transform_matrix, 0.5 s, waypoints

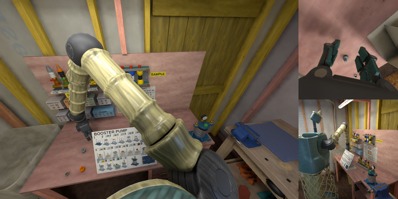R 783 -123 129, -2 -1 -100, -98 19 2, 56. Base. Head -49 35. Camera 108 -67 822, 53 -62 -58, -76 -65 0
matrix: -0.185 -0.983 -0.018 0.783 -0.983 0.185 -0.006 -0.123 0.009 0.016 -1.000 0.129; gripper: 0.056
base: 0.000 0.000 0.000
head: -0.859 0.618

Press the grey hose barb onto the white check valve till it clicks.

matrix: -0.184 -0.983 -0.011 0.786 -0.983 0.184 -0.002 -0.036 0.004 0.011 -1.000 0.080
head: -0.858 0.619
